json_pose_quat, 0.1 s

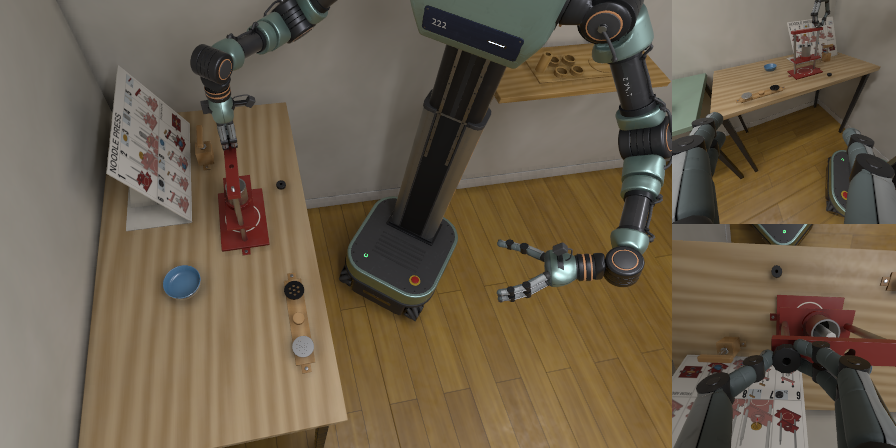R 465 -467 271, 0 0 -100, 70 72 0, 20, tips 0 -18 145, 12 18 146, -12 20 146. L 445 301 254, 29 -86 -41, -96 -27 -11, 126, tips 0 75 145, 12 -74 147, -12 -74 147. Base. Camera 1066 151 1152, -49 -23 -84, -49 87 5
{"right": {"position": [0.465, -0.467, 0.271], "rotation": [0.001, 0.376, 0.926, 0.000], "gripper": 0.020, "thumb": [0.000, -0.018, 0.145], "index": [0.012, 0.018, 0.146], "middle": [-0.012, 0.020, 0.146]}, "left": {"position": [0.445, 0.301, 0.254], "rotation": [0.288, 0.651, -0.531, 0.459], "gripper": 0.126, "thumb": [0.000, 0.075, 0.145], "index": [0.012, -0.074, 0.147], "middle": [-0.012, -0.074, 0.147]}, "base": [0.000, 0.000, 0.000]}

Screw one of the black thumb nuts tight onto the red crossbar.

{"right": {"position": [0.464, -0.465, 0.271], "rotation": [0.001, 0.593, 0.805, -0.001], "gripper": 0.005, "thumb": [0.000, 0.000, 0.137], "index": [0.012, 0.006, 0.142], "middle": [-0.012, 0.005, 0.141]}, "left": {"position": [0.445, 0.301, 0.255], "rotation": [0.288, 0.652, -0.531, 0.458]}}
